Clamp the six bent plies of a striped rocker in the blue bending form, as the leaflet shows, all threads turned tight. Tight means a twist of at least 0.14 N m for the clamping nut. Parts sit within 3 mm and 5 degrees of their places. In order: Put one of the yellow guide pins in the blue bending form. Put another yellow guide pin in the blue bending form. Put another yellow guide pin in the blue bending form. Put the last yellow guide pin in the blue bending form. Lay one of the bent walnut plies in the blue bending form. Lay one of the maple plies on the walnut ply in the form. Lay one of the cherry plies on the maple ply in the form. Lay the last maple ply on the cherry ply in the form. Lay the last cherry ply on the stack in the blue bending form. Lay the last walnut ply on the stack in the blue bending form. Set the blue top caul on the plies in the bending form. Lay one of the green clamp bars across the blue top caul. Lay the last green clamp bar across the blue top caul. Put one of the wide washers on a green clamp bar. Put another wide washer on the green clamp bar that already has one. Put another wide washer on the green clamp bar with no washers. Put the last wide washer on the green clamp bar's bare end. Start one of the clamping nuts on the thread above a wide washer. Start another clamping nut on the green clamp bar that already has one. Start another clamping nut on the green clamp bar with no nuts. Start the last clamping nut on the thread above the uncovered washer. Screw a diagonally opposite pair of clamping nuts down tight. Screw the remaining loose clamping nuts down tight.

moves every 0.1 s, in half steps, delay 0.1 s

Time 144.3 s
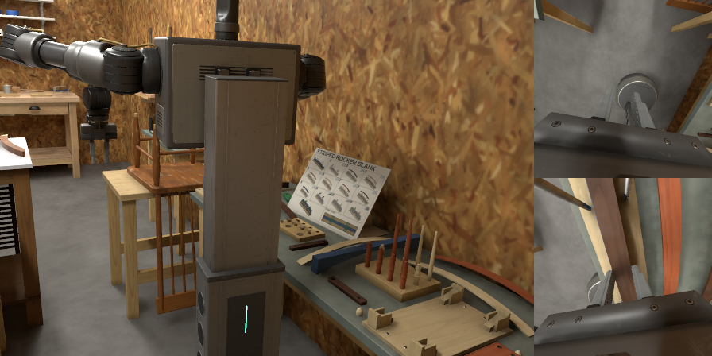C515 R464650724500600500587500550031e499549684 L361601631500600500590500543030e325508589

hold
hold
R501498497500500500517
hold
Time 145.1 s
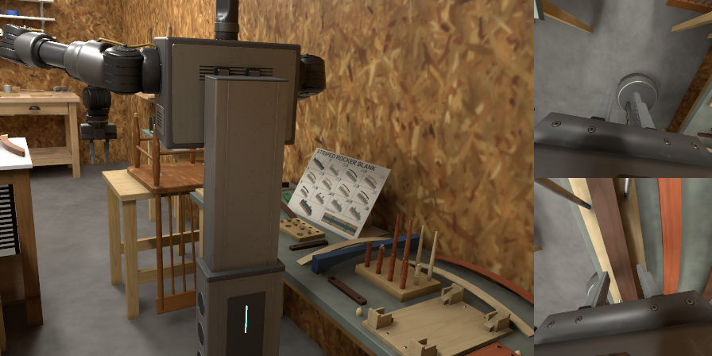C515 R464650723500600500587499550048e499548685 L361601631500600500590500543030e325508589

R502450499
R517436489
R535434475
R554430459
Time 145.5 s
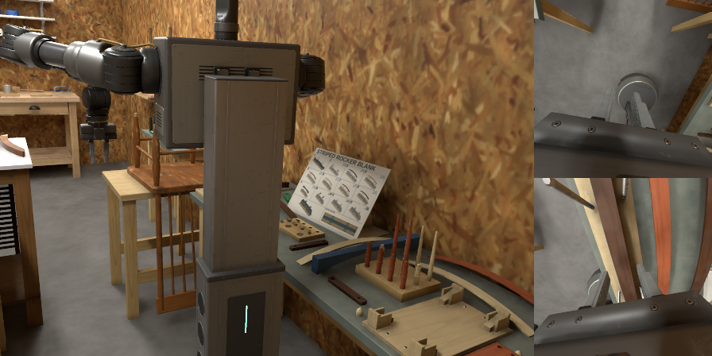C515 R467638721501600501587499550048e511539690 L361601631500600500590500543030e325508589

R569426446
R577424441
R581424439
R579426440e597434500
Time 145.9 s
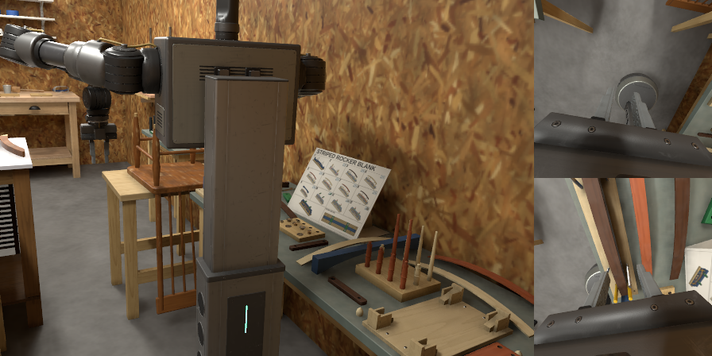C515 R482623709500600501587499550048e535529694 L361601631500600500590500543030e325508589

R579426440e590428494
R579426438e585422487 Le500498500
R579430440e585432481
R568440449e567436479
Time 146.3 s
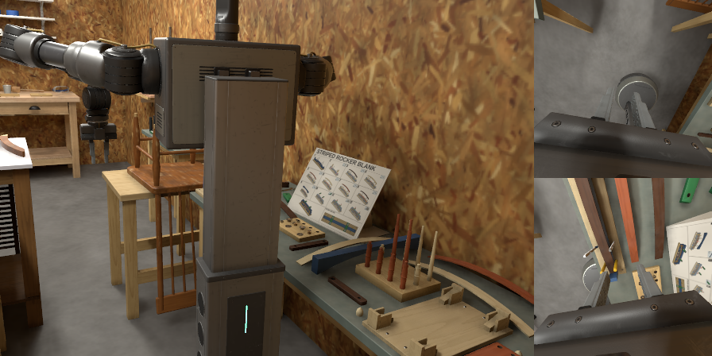C515 R498607697500600502587499550048e554514691 L361601631500600500590500543030e325508589

R551456460e549450482
R526474479e526470490
R508492493497500499500
hold
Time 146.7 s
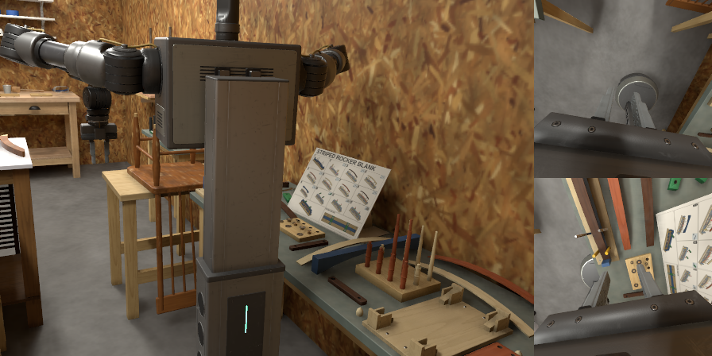C515 R505601692500600501587500550048e560507689 L361601631500600500590500543030e325508589

hold
hold
B500500496
B500500482
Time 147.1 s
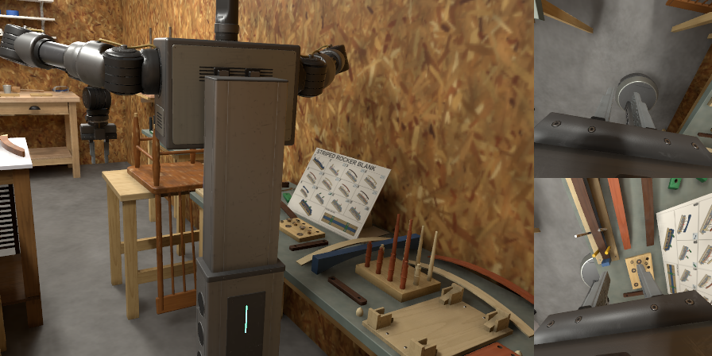C515 R505601692500600500587500550048e560507689 L361601632500600500590500543030e325508590

B500500465
R505500502 L503500503 B500500455
L506498504 B500500459
B500500473
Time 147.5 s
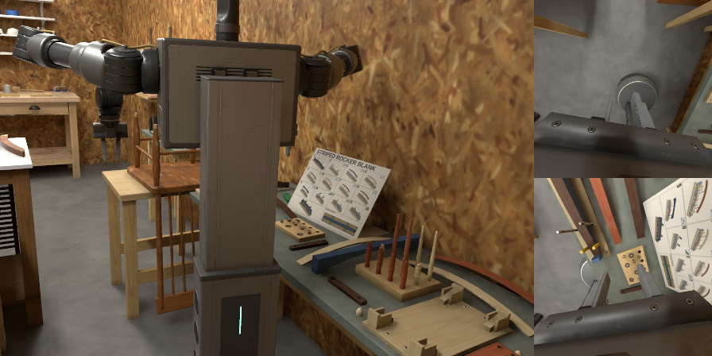C515 R521601688500600500592500539048e575507678 L371601645500600500595500532030e330508607

B497500491
R490498497 L491502495 B485500501
B470500502
B457500501
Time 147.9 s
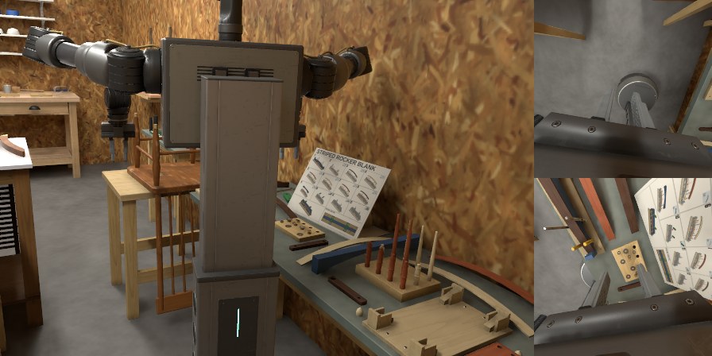C515 R524602682501600499593500538048e579508670 L373602642501600499595500530030e332508604

B450500501
B450500500
B457500500
B469500500
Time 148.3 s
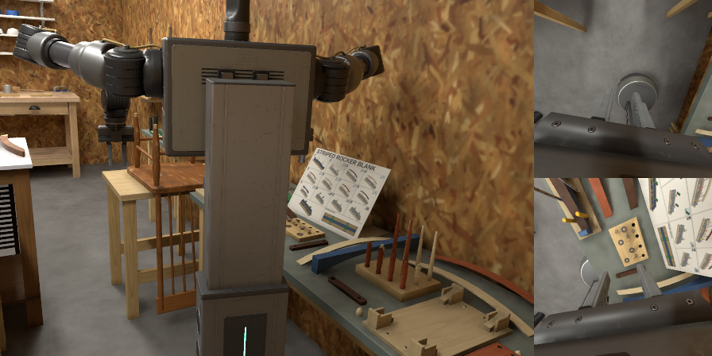C515 R531600659500600501593500538048e584507650 L380600618500600500595500530030e338508583

B487500500
B498500496
B502500488
R503502503 B501500478
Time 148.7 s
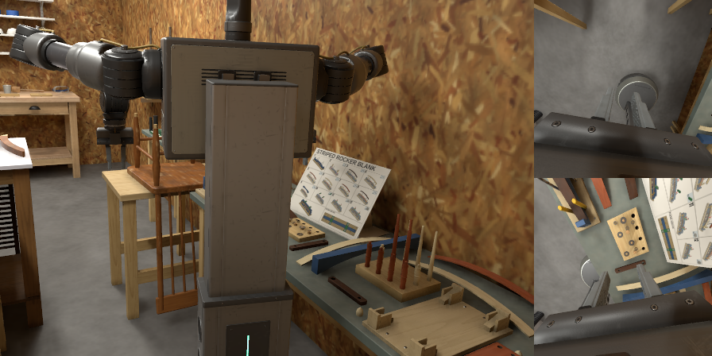C515 R532601657501600500593499537048e587507645 L381602618501600500596500529030e339508582

L507496497 B500500469
B499500461
R503498497 B499500454
R501500502 B500500447
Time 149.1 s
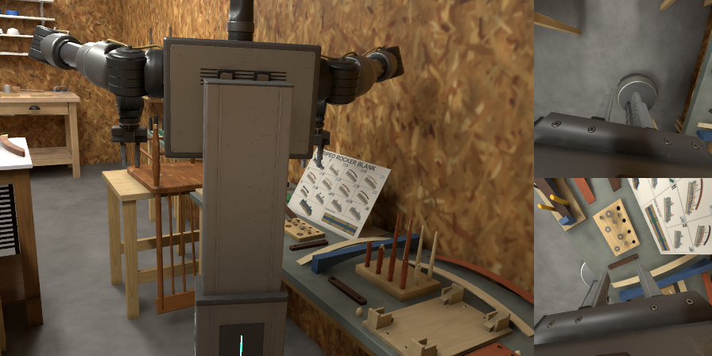C515 R547601649500600500597500526048e600507633 L393601629500600500598500518030e347508598

R501502502 L500502504 B501500440
B500500433
B500500429
B500500425
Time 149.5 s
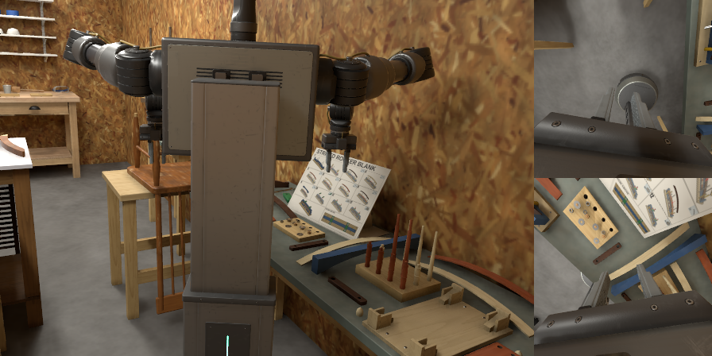C515 R570601636500600500600500506048e618508608 L414601646500600500600500498030e363508624

B500500422
L500500500 B500500419
R500500500 B500500419
B500500421
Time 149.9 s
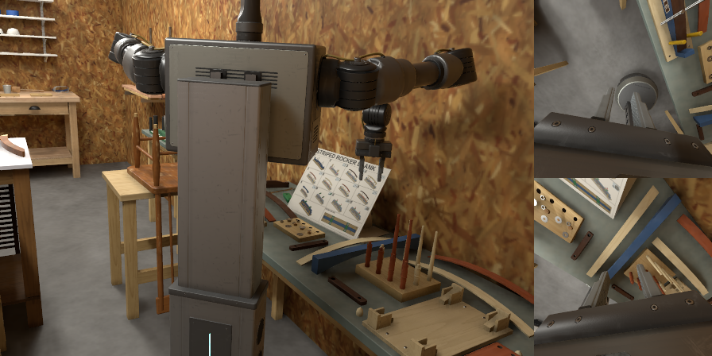C515 R594601611500600500598500482048e633508573 L445601659500600500597500474030e390508651

B500500421
R499498498 B500500422
B500500426
B500500431
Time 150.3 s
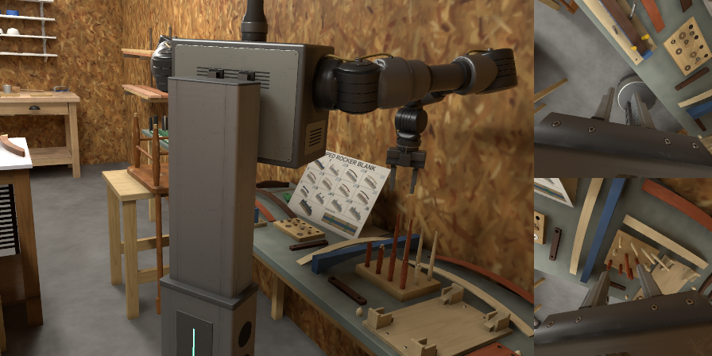C515 R610601583500600500591500459048e640508536 L477601665500600500588500452030e422508670

B500500436
B500500442
B500500448
R498500501 L497498499 B500500456
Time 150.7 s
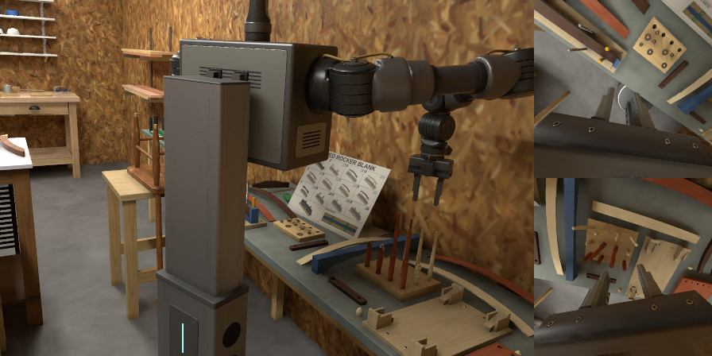C515 R618601559500600500582500443048e639507508 L502601664500600500577500437030e449508679

B500500464
L496500501 B500500472
R499498503 B500500481
B500500490
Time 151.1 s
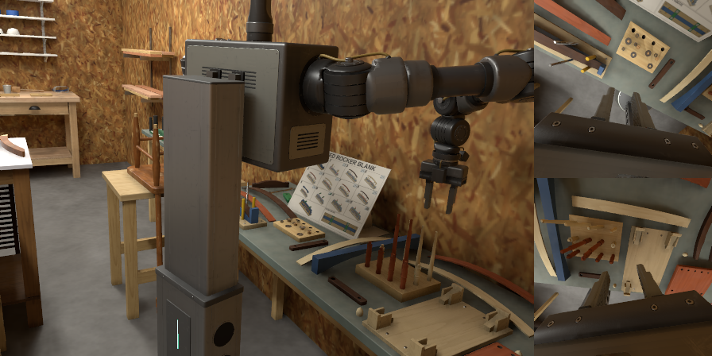C515 R620601547500600500577500436048e636508495 L514601662500600500571500430030e462508682

R499498503
R499500503 L498500501
hold
hold
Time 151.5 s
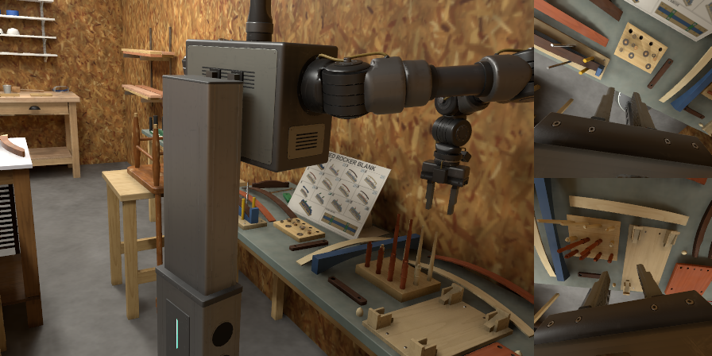C515 R620601547500600500576500435048e636508494 L514601662500600500571500430030e463508682

hold
L532504487500504500525
L568510475500506500500
L602516463500510500500
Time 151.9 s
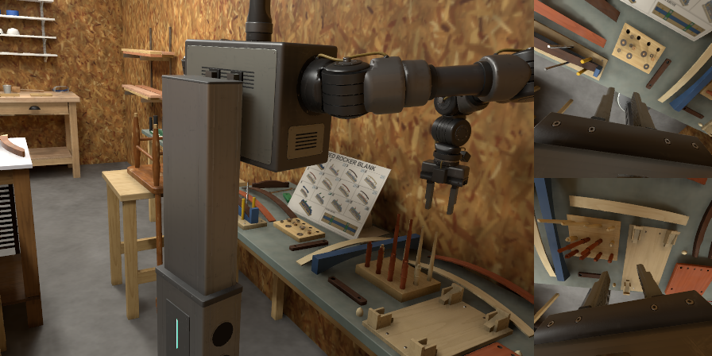C515 R620601547501600500576499436048e636508494 L520602659500600500569500428045e470508681

L623518457500512500500
L629518452500512500500
L629518452502512499500e625510447
L626518453502512499500e621508436
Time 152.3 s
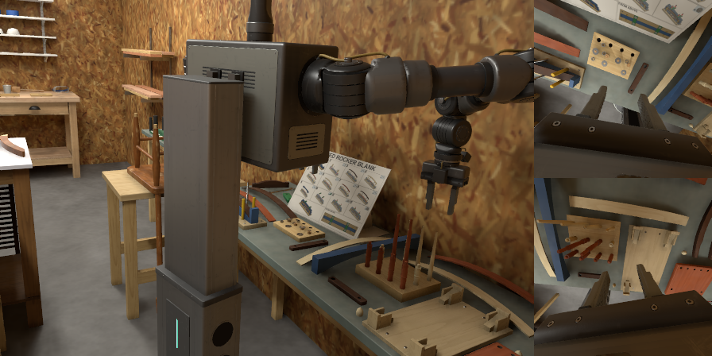C515 R621601547500600500576500436048e636507494 L547606650499600500563500422055e496512672

L628516453501512497500
L628518453499512498500
L628518455500512500500
L628520455502512499500
